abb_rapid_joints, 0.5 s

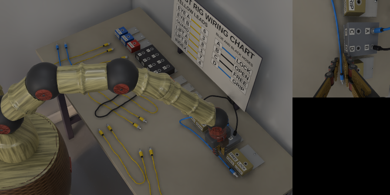R joints 6 46 31 55 11 36 52, 811 -46 60, 21 9 -97, 89 39 23, 13. Torso joints 312. Base. Camera 354 -866 1502, 11 62 -78, 99 -17 1
MoveAbsJ [5.8,46.0,31.5,55.2,11.4,36.1,52.3], vmax, fine, tool0;
g_MoveTo 12.9;
Set_torso [311.8];
Set_base [0.0,0.0,0.0];

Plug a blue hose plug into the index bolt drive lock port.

MoveAbsJ [5.6,47.3,31.8,54.6,11.1,34.6,52.5], vmax, fine, tool0;
Set_base [0.1,0.0,0.0];
